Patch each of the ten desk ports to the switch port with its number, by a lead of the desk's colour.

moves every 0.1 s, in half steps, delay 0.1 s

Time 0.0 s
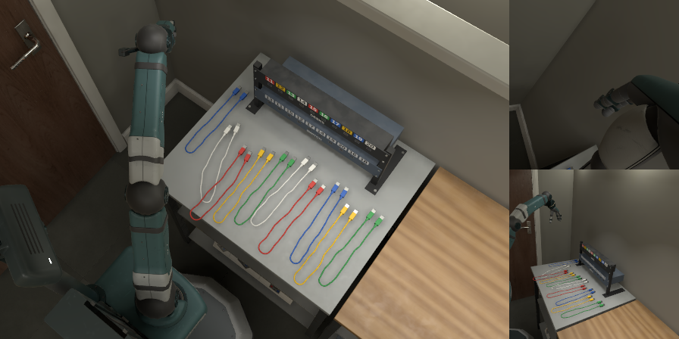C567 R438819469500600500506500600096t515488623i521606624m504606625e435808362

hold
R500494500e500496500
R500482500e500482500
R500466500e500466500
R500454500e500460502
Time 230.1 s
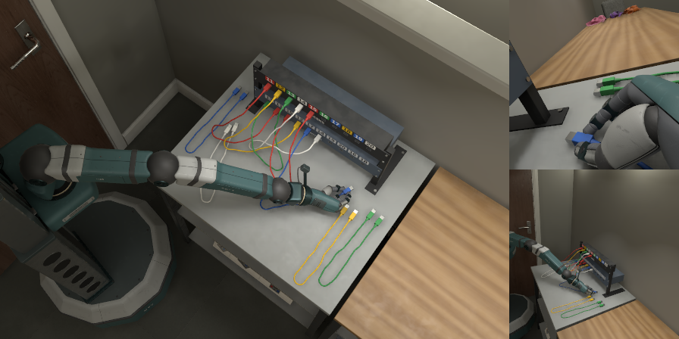C567 R569917403566553554564499423001t516535623i518558625m506544566e434857399

R496472502502500500500
R487450507t502509497i502489496m500501498
R479438518502498500500t501504499i501493498
R468426530504498502500t501505499
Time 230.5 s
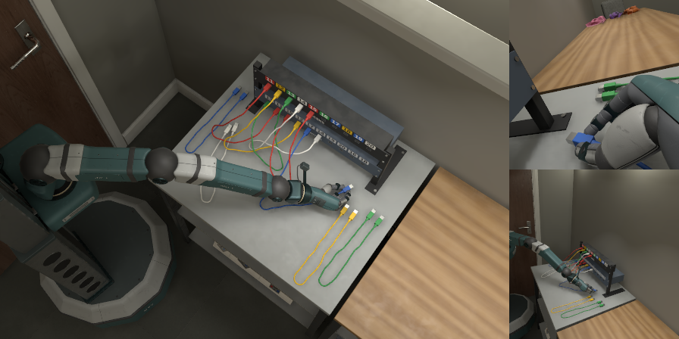C567 R567910404566552555564500423002t516534623i516559625m506544563e433844399

R461420537504498502500
R459416541504496500500t501507498
R459416543504496500500t502509497i502491497
R459416543504496502500t502511497i502489497
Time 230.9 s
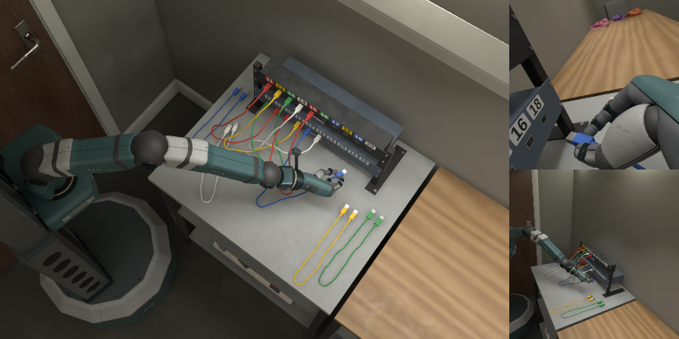C567 R560896410565551557565502424004t515533624i516559625m506545563e429828401

R456414545504496502500t502512496i502487495
R458416545504496502500t502514496i502485495
R460420545504496502500t502515495i502484494
R473436544504496500500
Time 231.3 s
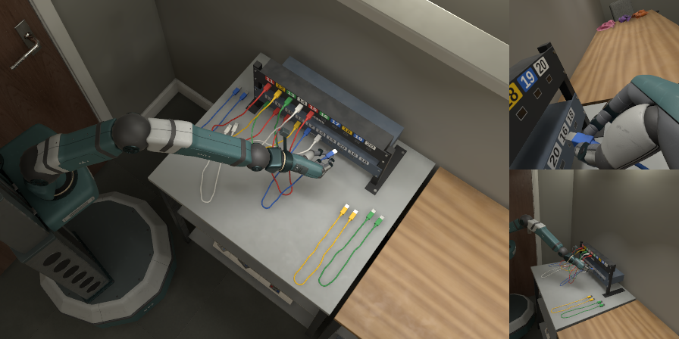C567 R551878419563549560567505426002t516534624i516558625m506545562e421810404

R487456541502496500500t502513496i503486495
R501478536502496502500t501508498i501491497
R510492529500496502500t501505499i501494498
R509498515
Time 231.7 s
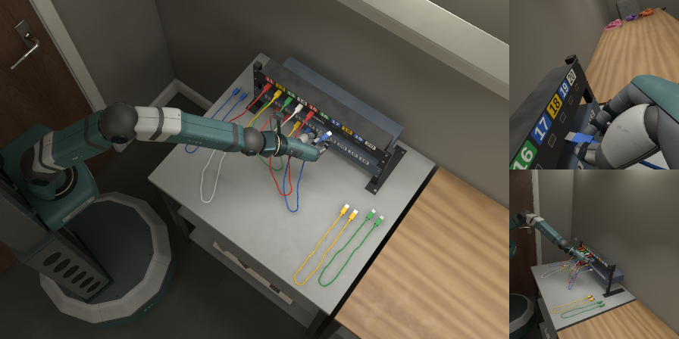C567 R547868427560548563569507428002t516534624i516558625m506545562e416804407

R506500506
Rt502508498i501492498
hold
hold
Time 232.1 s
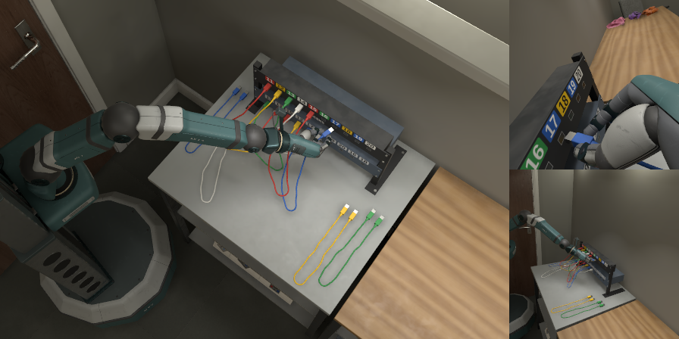C567 R549868429559549564570507429003t516534624i516559626m506545562e417805408

hold
hold
R500498500498500500500
R502498500496498500500
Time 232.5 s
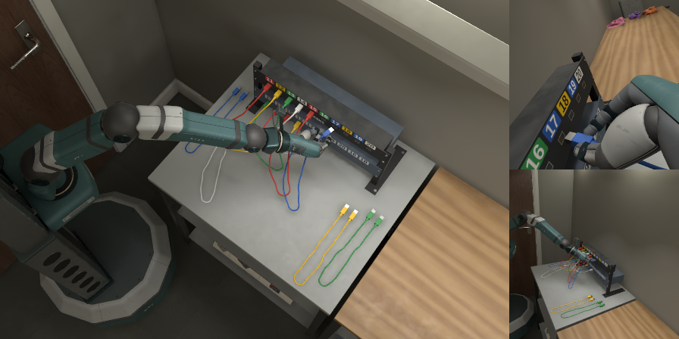C567 R549868429559549564570507429003t516534624i516559626m506545562e417805408

R502498500494496500500
R504500502492496499500
R504498502492496499500
R504498502492496499500
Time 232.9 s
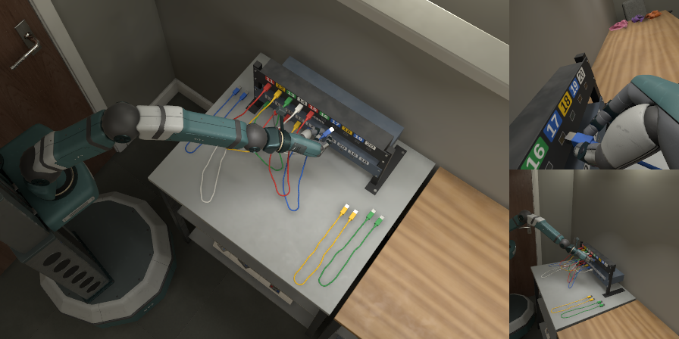C567 R549867430558552563572504431003t516534624i516559626m506545562e417806408

R502498500492496499500
R502500500494496500500
R502500500496498500500
R502500502
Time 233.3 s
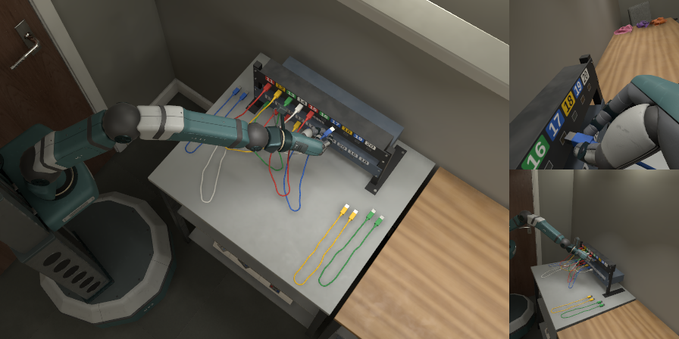C567 R550867430557555562573500432003t516534624i516559626m506545562e417806408

R502500504498498500500
R504500506
R502500506
R500500506
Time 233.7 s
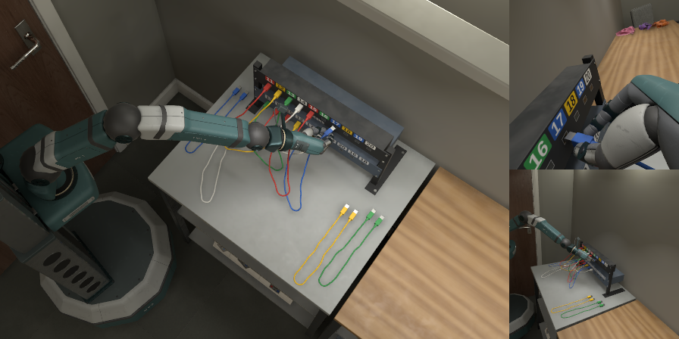C567 R550867430556555561574499433003t516534624i516559626m506545562e418806408

R500500506
R504500504
R506500504
R506498506500500500500
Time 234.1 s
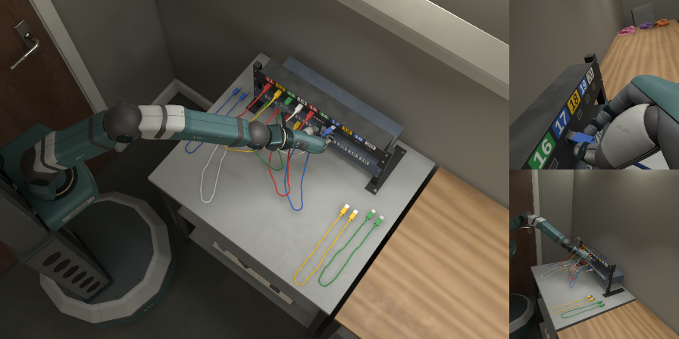C567 R551867431556555562574499433003t516534624i516559626m506545562e418807409

Rt501508498i502490497
Rt501509497i502489496
Rt501511497i502487495
Rt501513496i502486495
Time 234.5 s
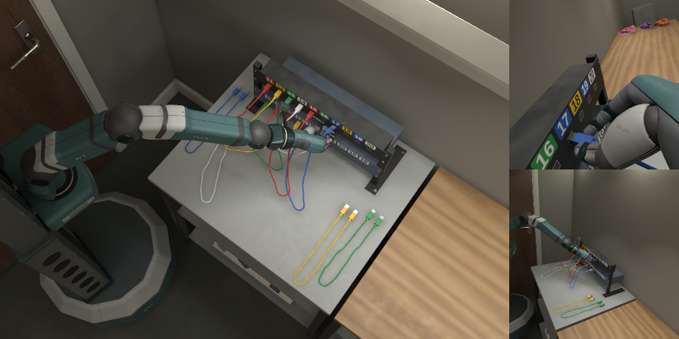C567 R551867432556555562575499433003t516534624i516558626m506545562e418807409

Rt502515495i503484494
R502500502t502517494i503483493
R504500502
R508500505
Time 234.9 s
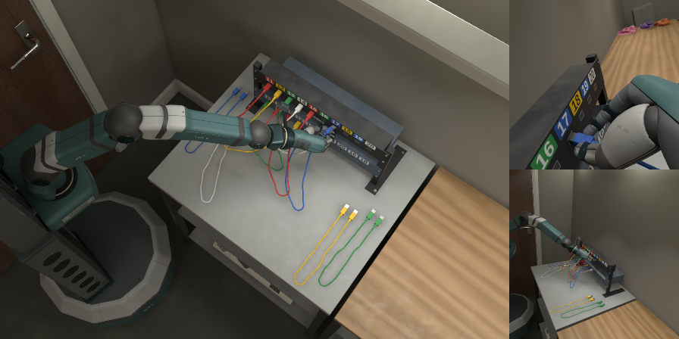C567 R551867432556555562575500433002t516534624i516558625m506545562e418808409

R508500505
R510500507
R507500509
R505502508500498500500
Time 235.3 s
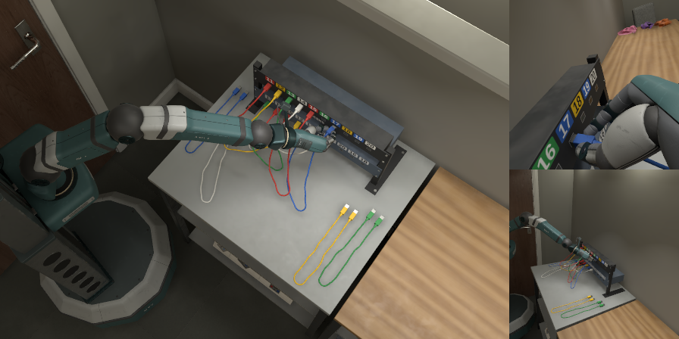C567 R552867432556555562575499433001t514535623i516558625m506545562e419808409

R505502508
hold
Rt505515495
hold
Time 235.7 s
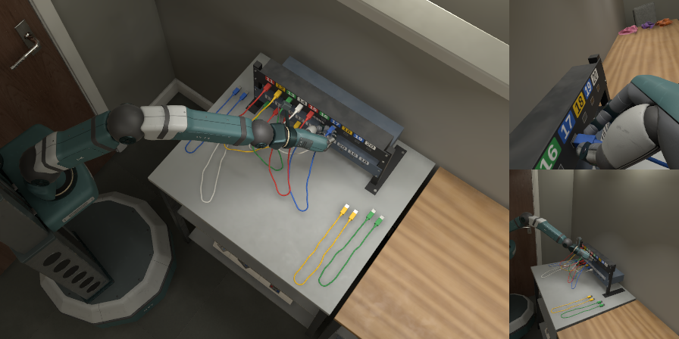C567 R553867433555555562575500434001t514535623i516559625m506545562e419809409

R504502504500500500500
R504502502
R502502500
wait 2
Rt503511496i502486495
Rt501504499i501495499
R496504494500502500500t500499500i500501500
R491506483t500498500i500502500
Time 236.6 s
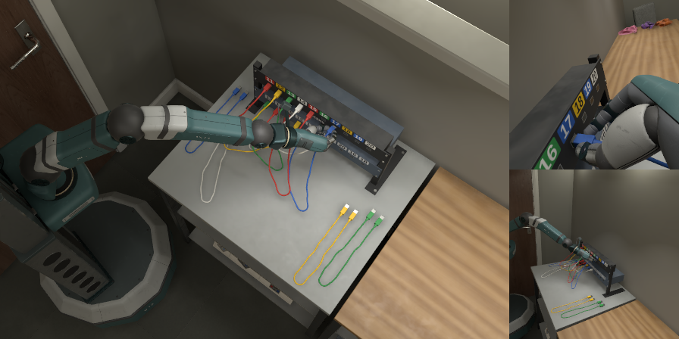C567 R553867432556555562575499434002t515534623i516559626m506545562e419808409

R488506479500504500500
R487500481
hold
Ri499502500m500500502
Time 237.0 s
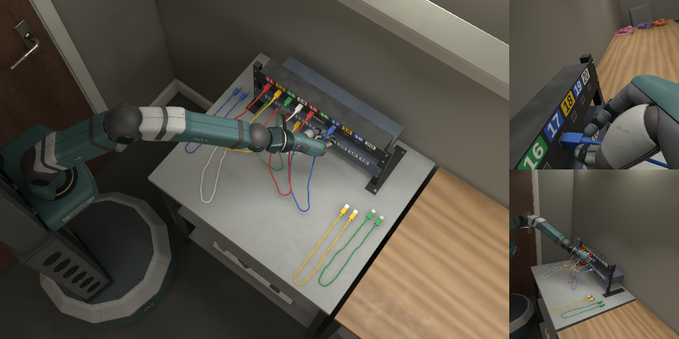C567 R550868429557555561574500432005t515533623i516561625m506545562e418807408

Rt500499501m500499507
Rm500499505
Rt500499501m500499507
Rm500500505
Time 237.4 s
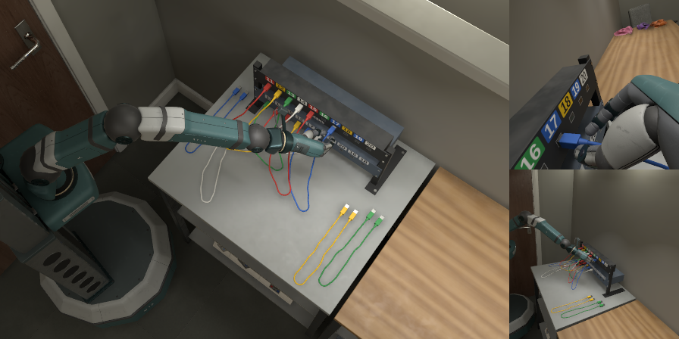C567 R550868429557555561573499432006t515532624i515563626m506544568e418806408

Rt501505500i501494500m500500505
hold
Rt501505500i501494500
Rt500505500i501494500
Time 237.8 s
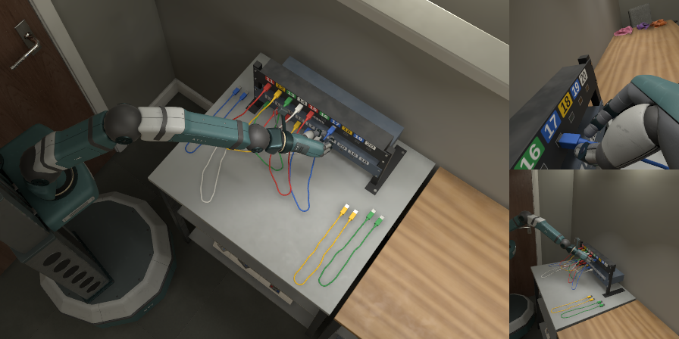C567 R550868429557555561573499432001t515535624i516559626m506543573e418806408

Rt500501500i501494500
Rt500503499i500495499
Rt501514495i502485494m500500498
Rt502524491i504478490m500500497
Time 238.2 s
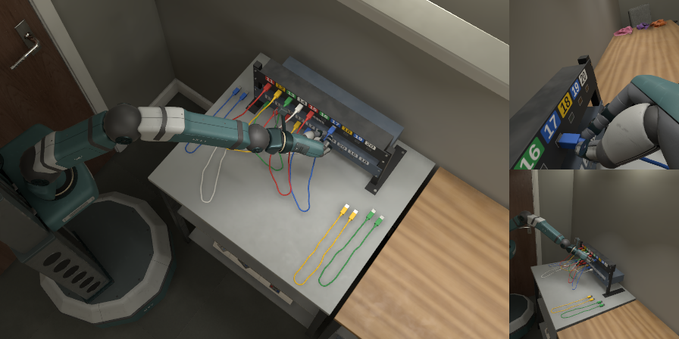C567 R550868428557555561573499432000t515536625i516554626m506543574e418806408

Rt503526489i505476488m500500497
Rt503525490m500500497
Rt502518494i503483493m500500497
Rt501512496i502489496m500500497
Rm500500497
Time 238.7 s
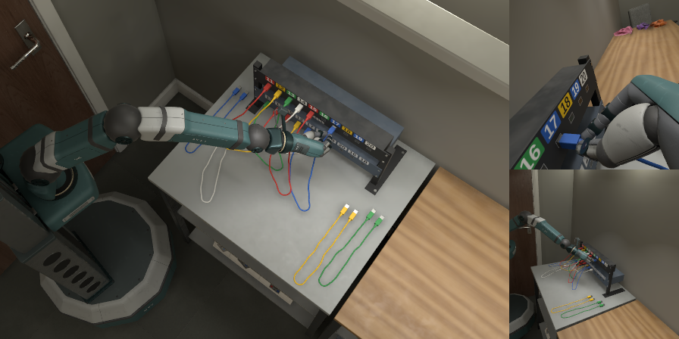C567 R550868428557555561573499432000t515538625i517553626m506543569e418806408

Rm500500497
Rm500500497
R502500504
R501500508m500501498
R501502514500498500500t502514495i502487495
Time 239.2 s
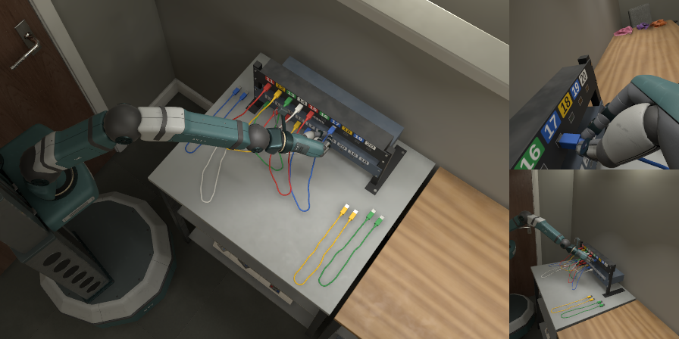C567 R550868429557555561573500432000t514538625i517553626m506543564e418806408

R503502518t502516495i502484494
R506502521500498500500t503518494i503482493m500501499
R512502523t504520492i504479491
R512502527500498500500t504522491i504476489
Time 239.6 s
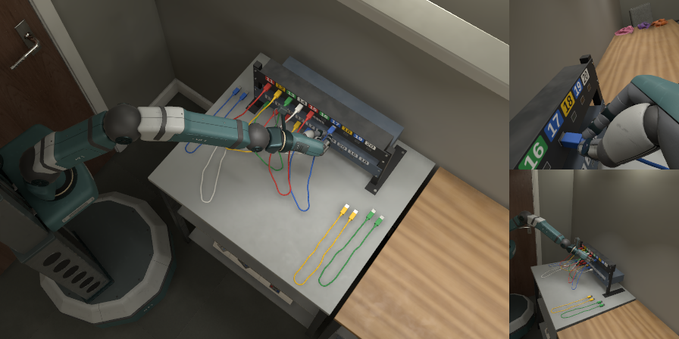C567 R550868429556555561574500433000t513539624i516554626m506545563e418807408

Rt505524490i505474488
R506504523500498500500
hold
hold
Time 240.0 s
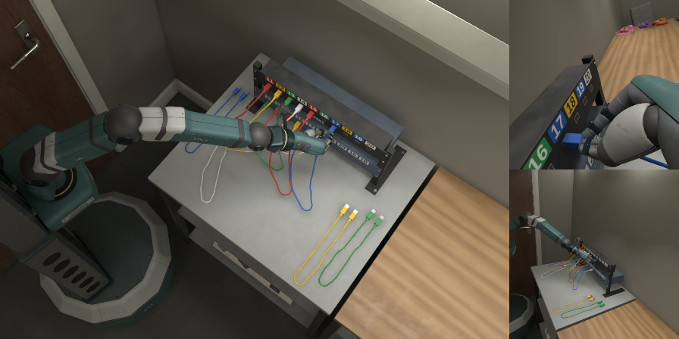C567 R551867430556555562574500433000t512541624i516555626m506545563e418807408

R503506508t505522491i505474488
R498506498500500500500t504514494i503482492m500500502
R498506496500500500500t503500498i501497497m500499506
R498504496500500500500t502490500i499508499m500497508
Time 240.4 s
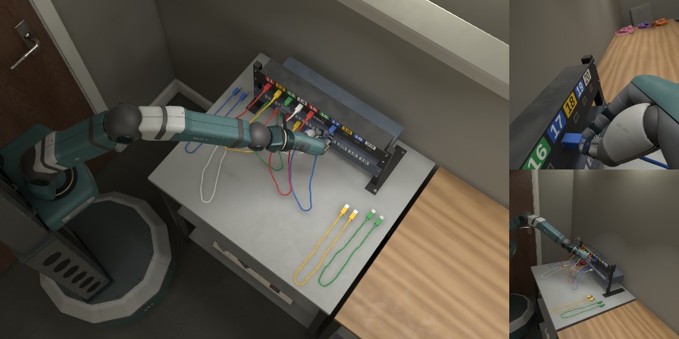C567 R551868430556555561574500432000t514539624i516555626m506545565e418807408

R495496492t501489501i499510500m500499508
R491486485500502500500t501490501i499510500m500500505
R486478477500504500500t500496501i499504500
R476474472m500500502
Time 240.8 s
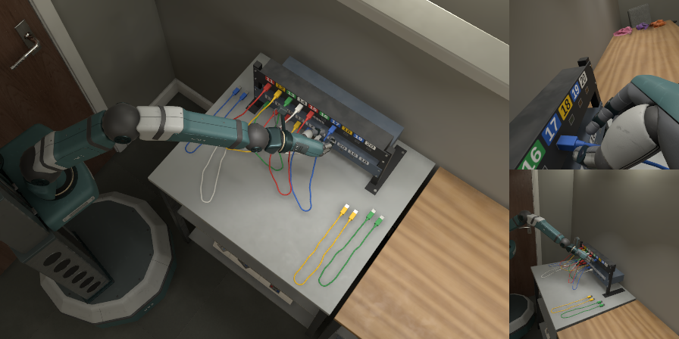C567 R549866427557555561573500431011t515528624i515565625m506544573e416804407

R454470470500504502500t500501500i500499500m500500501
R434472471500504504500
R418476472502504506500
R412480471502504506500
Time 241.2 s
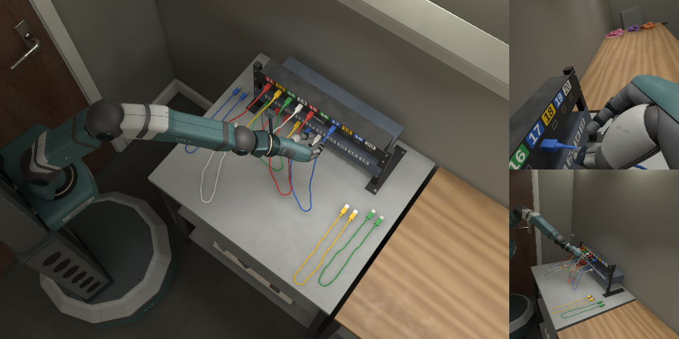C567 R539861421558556559571501429010t515529624i515565625m507543574e409796405

R410482471502504506500
R408482471500504506500
R408482473499504508500
R410482473501504508500
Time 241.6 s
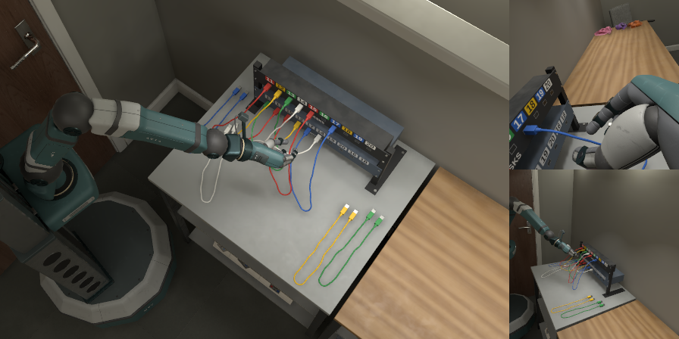C567 R520857414558558557568504427010t515529624i515565625m507543574e394784403

R426486476502504506500
R443490482500504504500
R459494487500502504500
R471496492
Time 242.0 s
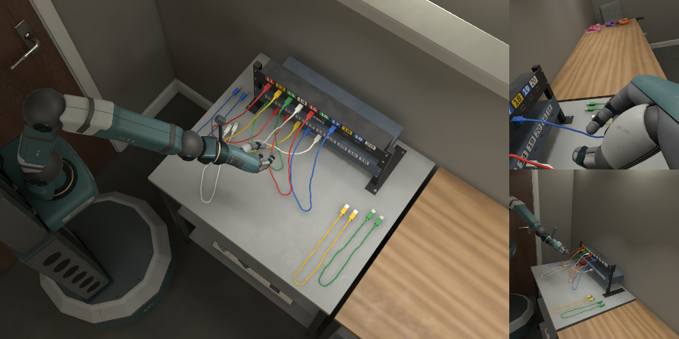C567 R505854410558559556566507425010t515529624i515565625m507543574e381777401

R484496495
hold
R500500500
hold
R498504500t500505500i500496500
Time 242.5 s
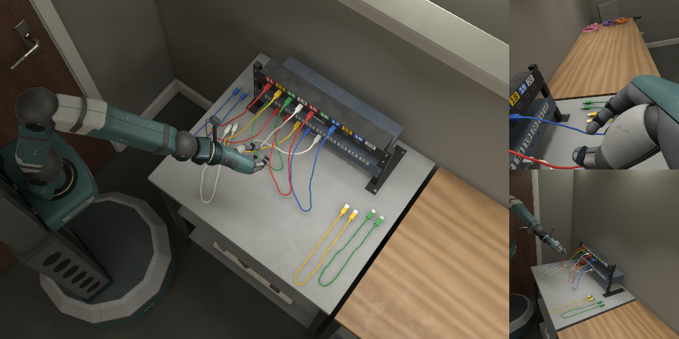C567 R502854409557560556565507425010t515529624i515565625m507543574e377776401

R486518497498498502500
R470536496494496506500t500505500i501495500
R450556492489494507500t500505500i501495500
R437574489485492509500t500505500i501495500
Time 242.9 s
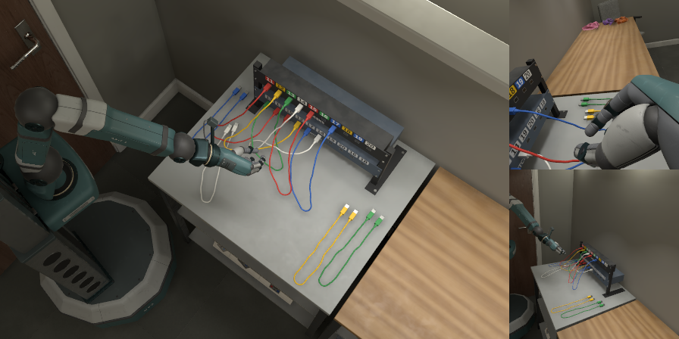C567 R499857409556562555566507425003t515534624i516561625m507544574e376776401

R431582489485492511500t500505500i500495500
R429584490485492511500t500505500i500495500
R429584490485490511500t500505500i501495500
R431584489483490511500t500503499i501496499
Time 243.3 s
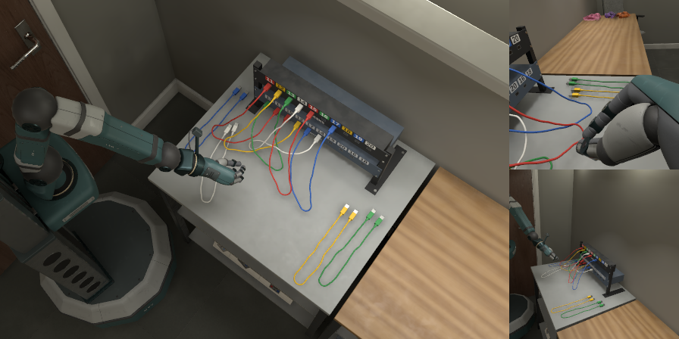C567 R485874406549571551570504428000t515540625i516555626m507544574e375775401

R431584489485490511500t501511496i502489496m500500498
R431582489485492511500t501513495i502487495m500500497
R433584487485492511500t500505499i500496499m500500497
R437584485487492511500t500504499m500500497
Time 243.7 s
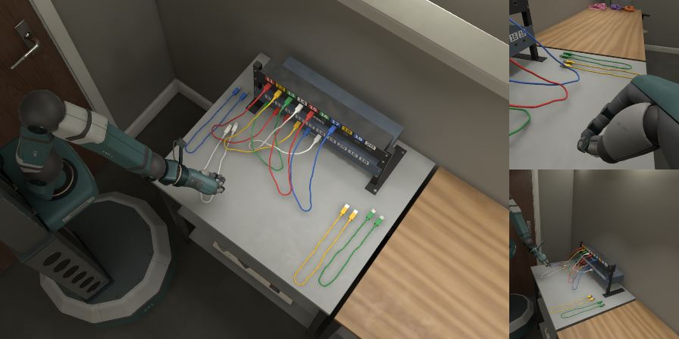C567 R469892404540580545574501433000t515542624i517552625m507544573e379777400

R451574484489494511500t500503499m500500497
R467558483491496511500m500500497
R479540486493498508500
R489526491496498502500i501496499
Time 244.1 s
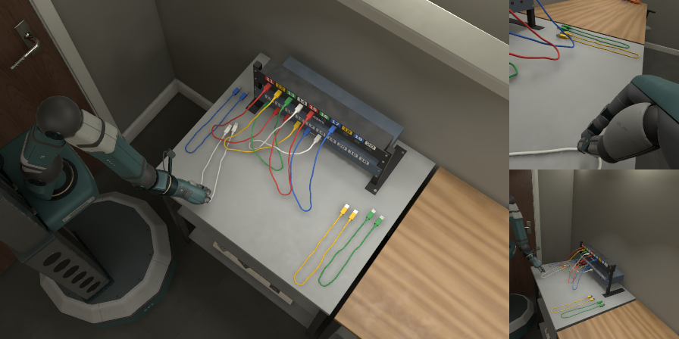C567 R458909400530587540577502437000t515541625i516552626m507544568e390782398

R494514496i501497499
hold
hold
hold
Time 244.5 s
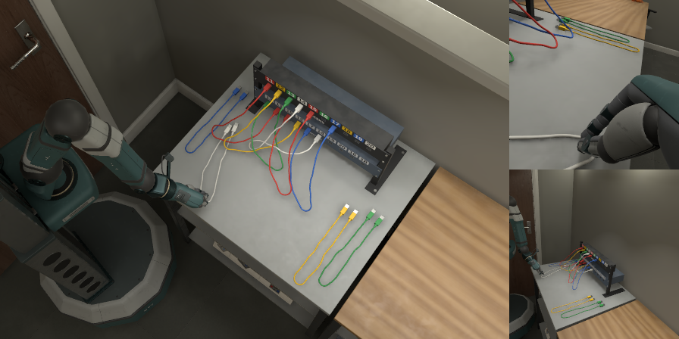C567 R457911399530587539578501437000t515541624i517553626m507544568e391783397

hold
R502508498
R504516498
R506520500500500498500
R506518500t500503498
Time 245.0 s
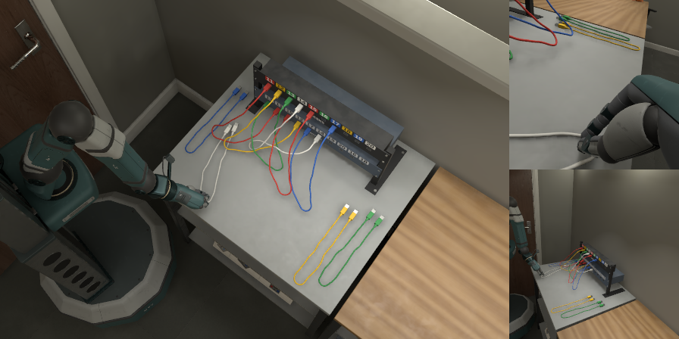C567 R458913399530587539578501437000t515541624i517553626m507544568e393784397

R504516500
R504512498
hold
hold
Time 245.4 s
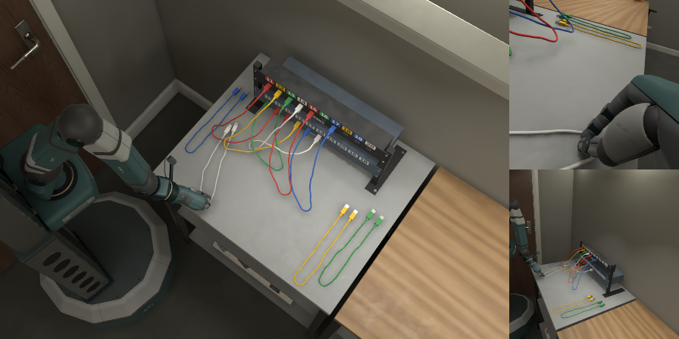C567 R458916399531587539578500437000t515541624i517553626m507544568e398787397

R500500500
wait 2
R500502500
hold
R500504500t501505498i501496498m500500501
Rt500504499m500500499
Rt500507498i501494498m500500499
Rt500510497i501491497m500501498
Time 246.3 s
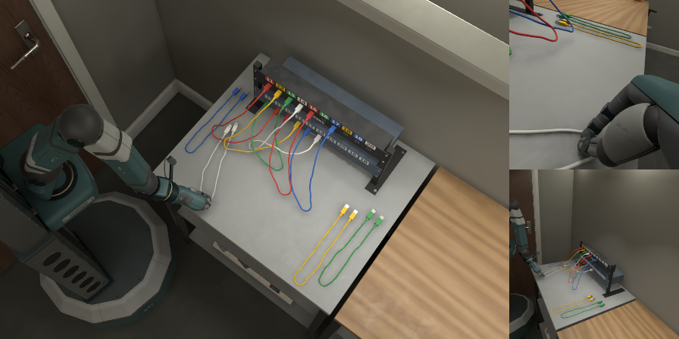C567 R458917399531587539578500437000t515541623i518552625m507544568e398787397

R500502498m500500497
R501502486500502500500t500509497m500500497
R502502472500506500500t500505498i501495498m500500497
R505502458500510500500t499501499i500499500m500501499
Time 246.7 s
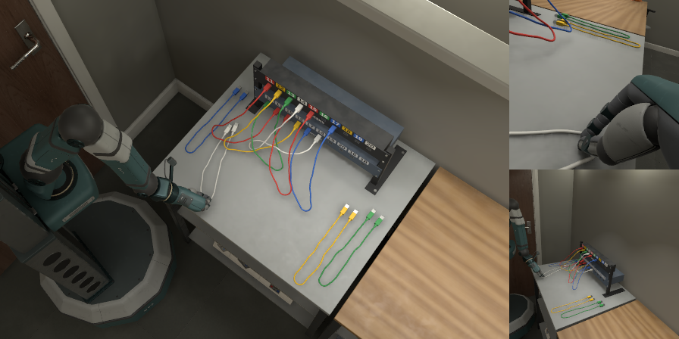C567 R458917397532587538577500436000t516542624i517552625m507544564e398787396

R512502447500512500500t500503499i500497499m500500502
R529502440500514500500t500508497i501492497
R543502439500512500500t500510497i501490496m500500501
R551502440500510500500m500501498
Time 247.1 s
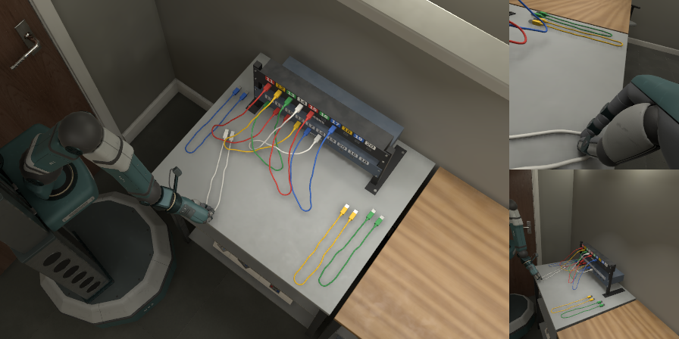C567 R464917385535587535570500429000t516541624i518551625m507544565e399788391

R555502442498510500500t500511497
R557502442500510500500i501491497
R556502444500508500500m500500499
R556504444498508500500i502490496
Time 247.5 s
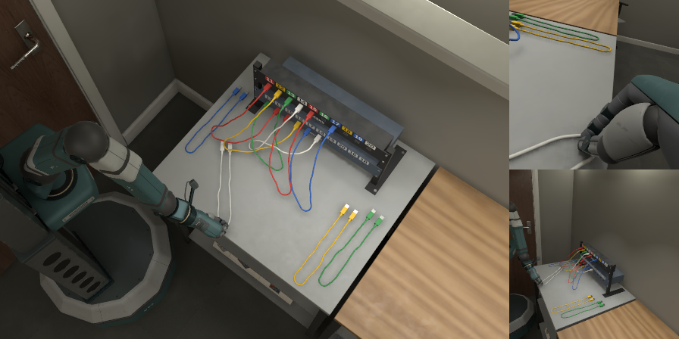C567 R474916375537587533566501425000t515542624i517552626m507545563e401790387

R556504446498508498500t501511497i502489496
R548504452i501489496
R537504463500504500500
R526504472500504500500t500511496
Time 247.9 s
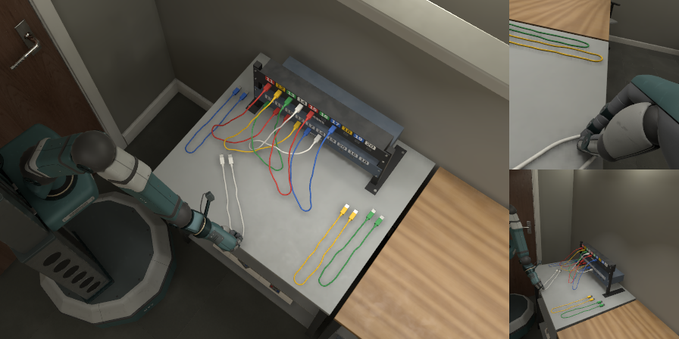C567 R485916365539587531562500422000t516542625i517552626m507545563e405795383

R518502479
R507494490
R496482504
R489462513500498500500
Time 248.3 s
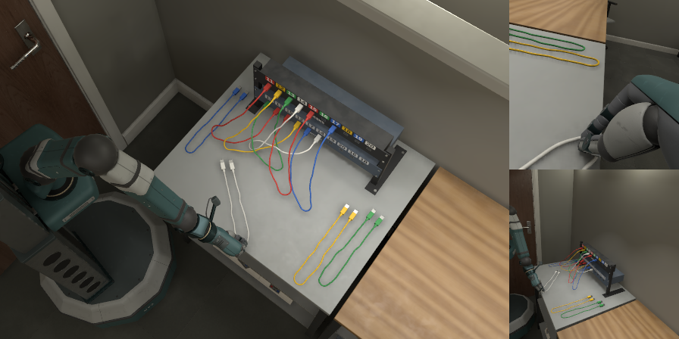C567 R488916363539587530561500421000t515542624i517552626m507545563e406796382

R487452515
R491466511500498500500
Rt501508497i501492497m500501499
Rt501503499i501497499m500500501
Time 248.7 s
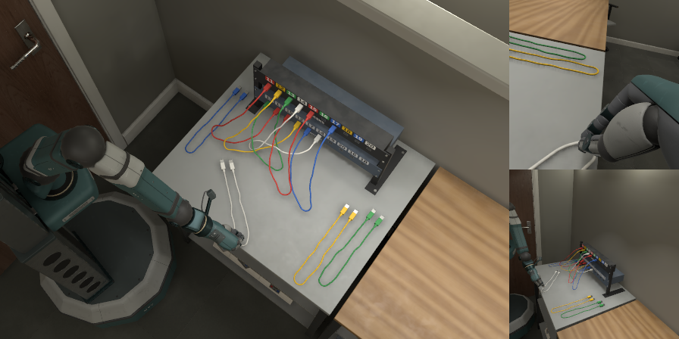C567 R486908365539587531562500422000t515542624i517552626m507545563e400790384

Rm500499503
R500496502i501497499
R493482512t500499499i500501500m500499504
R488464523504500498500t500491500i499508500m500500506
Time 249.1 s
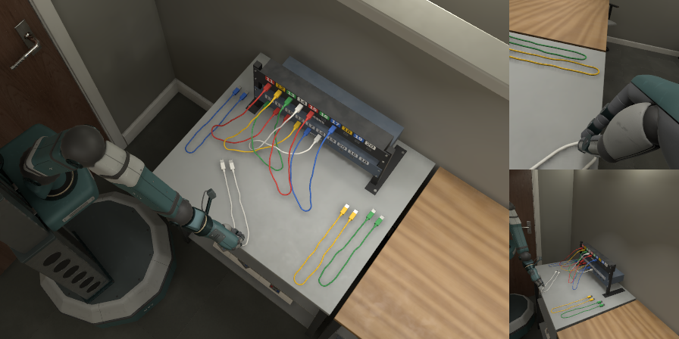C567 R486908365539587531562500422000t515542624i517553626m507544565e400790385

R483444541506500498500t500486500i498513500m500499508
R480430557508498499500t500487500m500500506
R479426565510498499500t500493500m500500502
R479426569510496499500m500500501
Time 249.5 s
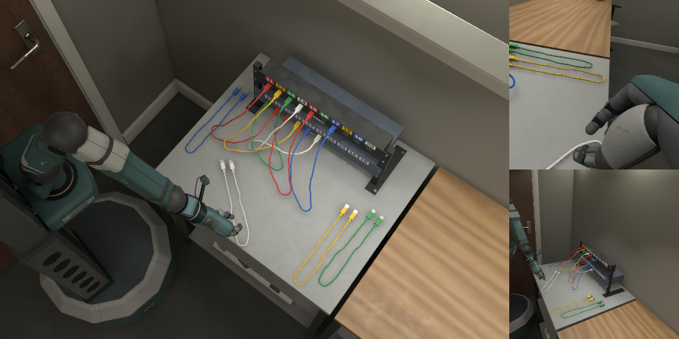C567 R482895375540585535563503422011t515529624i515565626m507544574e391783390

R481426569510496499500
R481426569510496499500
R481426571510496499500
R481426571510494499500
